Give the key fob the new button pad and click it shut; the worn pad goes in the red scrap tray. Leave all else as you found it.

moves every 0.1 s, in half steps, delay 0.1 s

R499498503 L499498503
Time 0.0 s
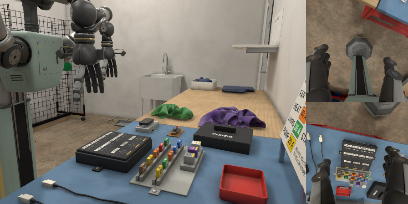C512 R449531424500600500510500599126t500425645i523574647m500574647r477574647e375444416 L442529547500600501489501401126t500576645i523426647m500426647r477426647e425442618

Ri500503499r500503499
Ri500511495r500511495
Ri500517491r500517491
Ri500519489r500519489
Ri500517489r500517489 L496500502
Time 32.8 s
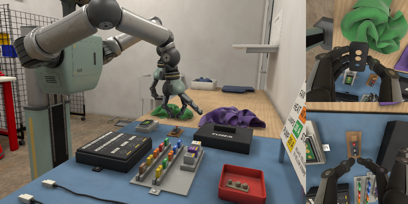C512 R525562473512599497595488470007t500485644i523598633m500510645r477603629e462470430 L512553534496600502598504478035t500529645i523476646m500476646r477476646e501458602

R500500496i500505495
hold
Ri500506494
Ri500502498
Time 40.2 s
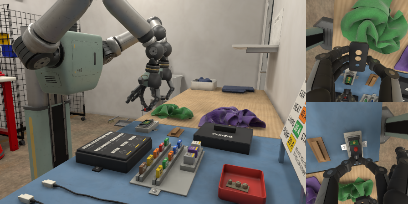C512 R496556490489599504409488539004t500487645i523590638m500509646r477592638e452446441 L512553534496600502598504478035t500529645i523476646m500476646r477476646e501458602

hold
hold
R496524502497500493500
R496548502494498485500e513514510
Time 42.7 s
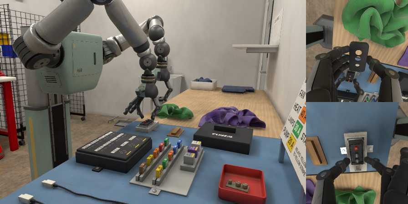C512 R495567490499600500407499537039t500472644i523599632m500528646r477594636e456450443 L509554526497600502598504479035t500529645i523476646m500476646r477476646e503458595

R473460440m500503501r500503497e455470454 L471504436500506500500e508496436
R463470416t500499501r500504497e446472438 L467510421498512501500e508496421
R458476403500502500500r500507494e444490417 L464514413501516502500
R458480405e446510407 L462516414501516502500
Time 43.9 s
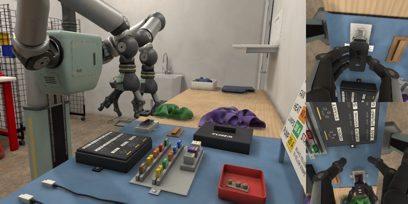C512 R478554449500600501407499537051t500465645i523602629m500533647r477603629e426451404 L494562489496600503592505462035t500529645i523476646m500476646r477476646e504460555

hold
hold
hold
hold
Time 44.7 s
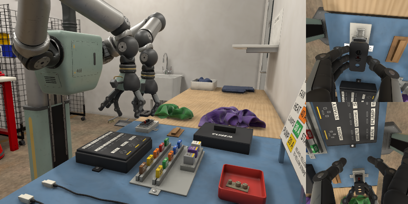C512 R478554449500600500407499537051t500465645i523602629m500533647r477603629e427450405 L494563489496600503592505462035t500529645i523476646m500476646r477476646e504461555

hold
hold
L498514501
L500528500
L500530500499500498500
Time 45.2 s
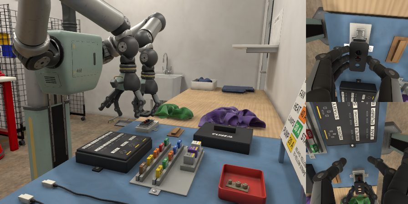C512 R479554450500600500407500537051t500465645i523602629m500533647r477603629e427450405 L494564489496600503592505462035t500529645i523476646m500476646r477476646e504461555

L499524503
L497516503
L499512503
L499508503
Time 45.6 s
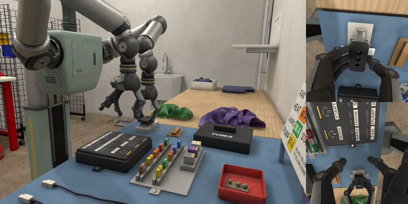C512 R479554450500600500407499537051t500465645i523602629m500533647r477603629e427450405 L494569488497600502593504462035t500529645i523476646m500476646r477476646e505465553

L499506503
L498506501
L498506501
L499506503
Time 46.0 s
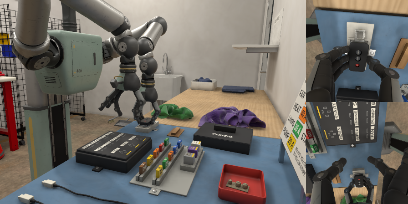C512 R479554450500600500407500537051t500465645i523602629m500533647r477603629e427450405 L494571488497600502592504462035t500529645i523476646m500476646r477476646e506466553

L499510503
L499514503
L499514503
L499514503
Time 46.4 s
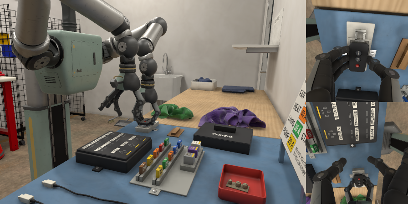C512 R478554450500600500407500537051t500465645i523602629m500533647r477603629e427450405 L494572488497600502593504462035t500530645i523476646m500477646r477477646e506467553

Lt500474491i500513497m500513497r500513497
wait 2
L499506503
L499498503
L497496503
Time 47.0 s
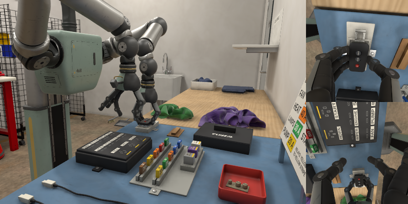C512 R479554450500600500407499537051t500465645i523602629m500533647r477603629e427451405 L494572488497600502592504462035t500529645i523476646m500476646r477476646e506467553

L497494503
R497498503499502498500
hold
R497498503500500500500
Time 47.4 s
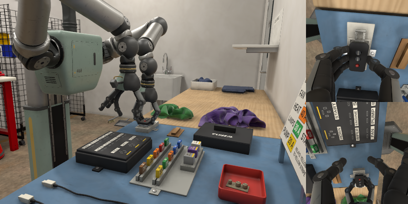C512 R479554450500600500408500538051t500465645i523602629m500533647r477603629e427450405 L494571489497600502592504462036t500529645i523476647m500476647r477476647e506466553

hold
Lt500481494i500511497m500510497r500510497
L498502501t500493498i500504499m500504499r500504499
L498504501t500501500i500499500m500499500r500499500
R498498501
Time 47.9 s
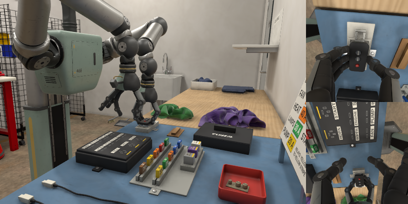C512 R479554450500600500407500538051t500465645i523602629m500533647r477603629e427450405 L494572489497600502592504462037t500530645i523476647m500476647r477476647e506466553

Li500499500m500499500r500499500
Lt500501500i500499500m500499500r500499500
Lt500502500i500497500m500497500r500497500
L499500503t500507500i500491500m500491500r500491500
Lt500511500i500489500m500489500r500489500
Lt500508500i500490500m500490500r500490500
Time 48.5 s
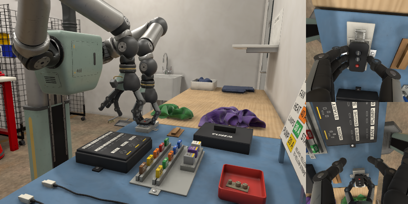C512 R479554450500600500407500538051t500465645i523602629m500533647r477603629e427450405 L494572489497600502592504462044t500533645i523471647m500472647r477472647e506467553

L499496503t500504500i500494500
L499484503t500501500
L499470503t500499500m500499500
L503454512
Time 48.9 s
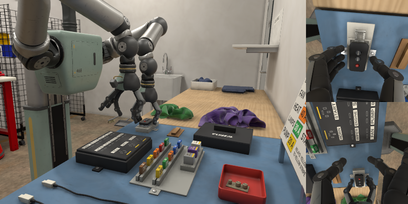C512 R479554450500600500407500538051t500465645i523602629m500533647r477603629e427450405 L494571489497600502592504462060t500540645i523462647m500462647r477462647e506466553

L510442528e491462536
L520442554e493460561
L527450575
L527462575
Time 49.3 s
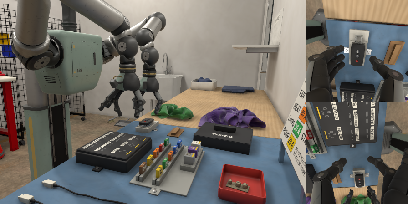C512 R478554449500600500407500538051t500465645i523602629m500533647r477603629e427450405 L497560495497600502593504462060t500540645i523462647m500462647r477462647e504458562

L523470562
L511484532
L502494510
hold
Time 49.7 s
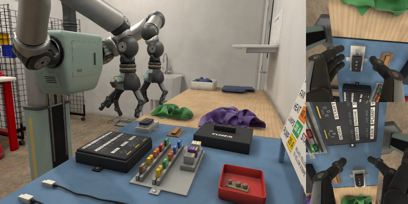C512 R479554450500600500407500538051t500465645i523602629m500533647r477603629e427450405 L501553507497600502592504462060t500540645i523462647m500462647r477462647e504455576

hold
hold
hold
hold
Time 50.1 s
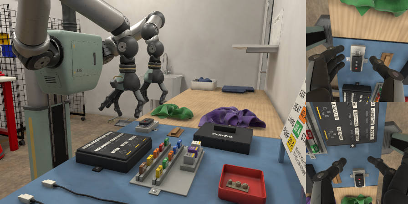C512 R479554450500600500407500538051t500465645i523602629m500533647r477603629e427450405 L501554507497600502592504462060t500540645i523462647m500462647r477462647e504455576

hold
hold
hold
hold
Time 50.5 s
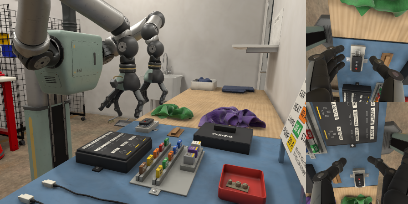C512 R479554450500600500407500538051t500465645i523602629m500533647r477603629e427450405 L501554507497600502593504462060t500540645i523462647m500462647r477462647e504455576

hold
hold
hold
hold
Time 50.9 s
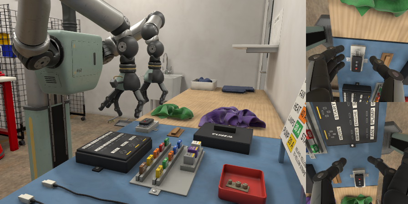C512 R479554450500600500407500538051t500465645i523602629m500533647r477603629e427450405 L501554507497600502593504462060t500540645i523462647m500462647r477462647e504455576

done
